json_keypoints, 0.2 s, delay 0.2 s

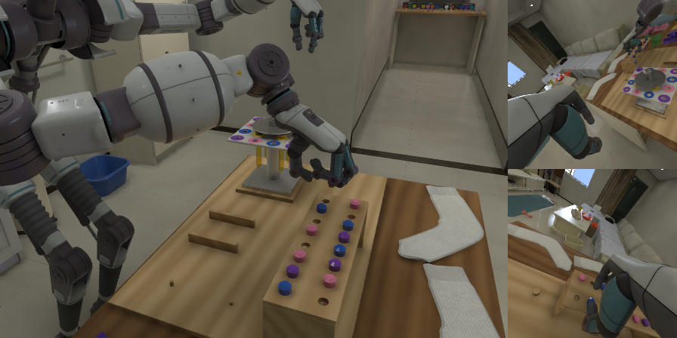R 904 -64 177, 2 0 -100, 99 -11 2, 17, tips 24 32 133, 26 84 135, 9 54 93. L 672 483 347, 1 0 -100, -91 42 -1, 17, tips 22 -32 153, 23 -85 155, 9 -54 93. Base. Camera 1095 -751 571, -39 80 -45, 90 44 -1
{"right": {"points": [900.9, -64.3, 296.6, 885.4, -62.3, 176.2, 922.2, -66.3, 177.1], "thumb": [24.5, 32.0, 133.0], "index": [25.5, 84.5, 134.9], "middle": [8.6, 54.2, 92.6]}, "left": {"points": [671.1, 482.9, 466.9, 655.0, 490.8, 346.8, 689.0, 475.0, 347.0], "thumb": [21.6, -31.8, 153.3], "index": [22.7, -85.0, 155.3], "middle": [8.8, -54.2, 92.5]}, "base": [0.0, 0.0, 0.000]}

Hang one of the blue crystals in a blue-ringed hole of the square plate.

{"right": {"points": [913.0, -82.7, 248.2, 899.0, -80.1, 127.6, 935.6, -87.0, 128.9], "index": [25.5, 84.8, 135.1], "middle": [8.6, 54.6, 92.4]}, "left": {"points": [671.6, 482.8, 466.3, 655.7, 490.5, 346.2, 689.0, 475.0, 346.4], "thumb": [21.7, -31.9, 153.3], "index": [22.7, -84.9, 155.2], "middle": [8.8, -54.3, 92.7]}, "base": [0.1, 0.0, 0.000]}
